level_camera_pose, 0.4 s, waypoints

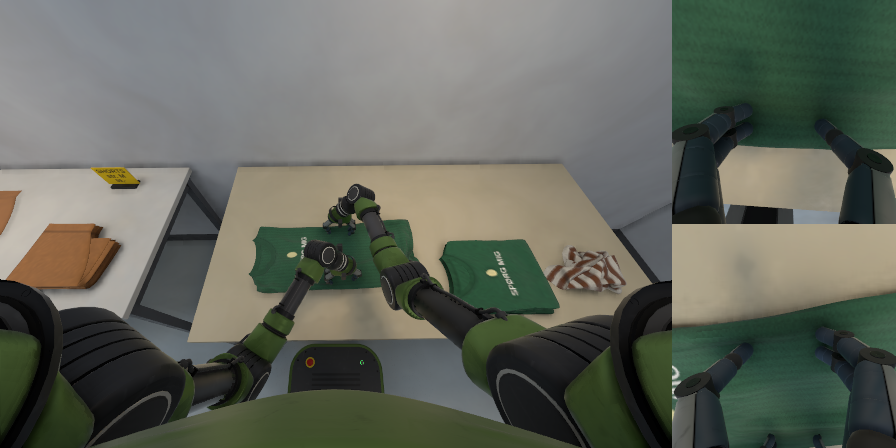R 14 851 506, 0 100 0, 100 0 4, 69, tips 0 -43 146, 12 42 147, -12 42 146. L 23 850 299, 0 100 0, 100 0 4, 68, tips 0 43 146, 12 -42 147, -12 -42 146. Base. Head 0 57. Camera 1671, 0 84 54, 100 0 0
R504713376500600500600500504069t500500500i500500500m500500500 L506713325500600500600500504068t500500500i500500500m500500500 B500500500 E500500

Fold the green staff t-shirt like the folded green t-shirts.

R504714376500600499600500504036t500522496i500483498m500483498 L506713325500600500600500504036t500478496i500517498m500517498 E499500
